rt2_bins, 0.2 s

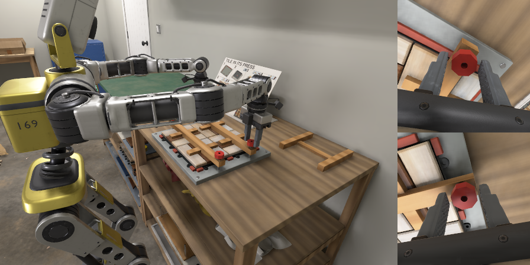R 597 -180 943, 0 0 -100, 7 -100 0, 42. L 556 173 943, 0 0 -100, 91 41 0, 42. Base. Camera 93 -768 1364, 39 80 -46, 90 -43 2

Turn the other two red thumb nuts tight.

0 128 128 124 128 128 128 159 128 128 124 128 128 128 159 128 128 128
